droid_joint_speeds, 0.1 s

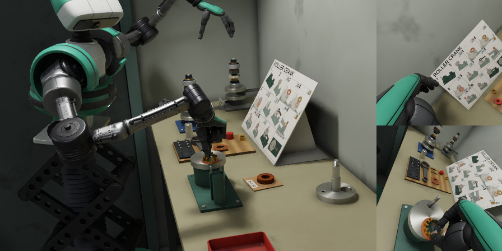R joints 43 63 -29 104 100 -78 -50, 466 -248 130, 0 3 -100, 23 97 3, 0, tips 15 37 124, 16 55 125, 7 44 67, -10 41 60, -21 40 54. L joints 105 71 -60 112 82 -94 38, 480 294 384, 0 -1 -100, -100 1 0, 96, tips 15 12 123, 21 -106 124, 4 -106 125, -13 -107 122, -28 -104 102. Torso joints 228. Base. Camera 581 -1564 660, -12 94 -32, 99 10 -8

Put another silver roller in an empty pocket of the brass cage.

[-0.03, 0.00, -0.01, -0.01, -0.01, 0.03, -0.02, 1.00, 0.000, 0.000, 0.000, 0.000, 0.000, 0.000, 0.000, 0.000, 0.000, 0.000, 0.000, 0.000, 0.000, 0.000, 0.000, 0.00, 0.00, 0.00, 0.00, 0.00, 0.00, 0.00, 0.00, 0.000, 0.000, 0.000, 0.000, 0.000, 0.000, 0.000, 0.000, 0.000, 0.000, 0.000, 0.000, 0.000, 0.000, 0.000, 0.000, 0.000, 0.000, 0.00]
